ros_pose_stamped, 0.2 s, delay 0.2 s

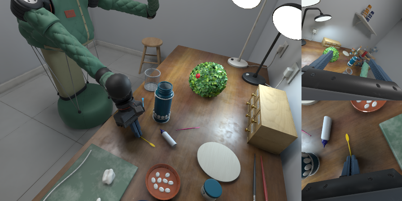R 908 -495 15, 41 -8 -91, -19 -98 0, 2. L 714 147 409, 73 -68 -7, -61 -70 37, 110. Camera 1097 -827 530, -30 69 -66, 90 44 5
right_pose: {position: {x: 0.9080, y: -0.4951, z: 0.0151}, orientation: {x: 0.972, y: -0.094, z: 0.213, w: 0.021}}
right_gripper: {position: 0.0023}
left_pose: {position: {x: 0.7142, y: 0.1473, z: 0.4092}, orientation: {x: 0.720, y: -0.132, z: 0.576, w: 0.364}}
left_gripper: {position: 0.1100}

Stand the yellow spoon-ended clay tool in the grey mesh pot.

right_pose: {position: {x: 0.9072, y: -0.4892, z: 0.0582}, orientation: {x: 0.969, y: -0.059, z: 0.235, w: 0.040}}
right_gripper: {position: 0.0031}
left_pose: {position: {x: 0.7147, y: 0.1474, z: 0.4088}, orientation: {x: 0.720, y: -0.133, z: 0.576, w: 0.364}}
